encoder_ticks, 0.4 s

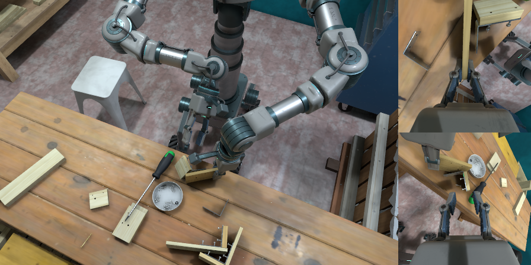R joints 75 10 -88 100 20 -92 -137, 568 49 831, 76 -3 -65, 45 -70 55, 38. L joints 89 29 -97 73 -91 69 -14, 622 144 777, 9 -15 -99, -85 -53 0, 8. Torso joints 272. Base. Camera 962 191 1574, -49 -16 -86, -33 94 2
2903,2160,1050,3181,2273,998,484,38,3066,2376,949,2878,1018,2835,1888,8,272,0,0,2048

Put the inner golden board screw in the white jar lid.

2903,2160,1050,3181,2273,998,484,38,3066,2385,950,2884,1019,2835,1885,36,272,0,0,2048
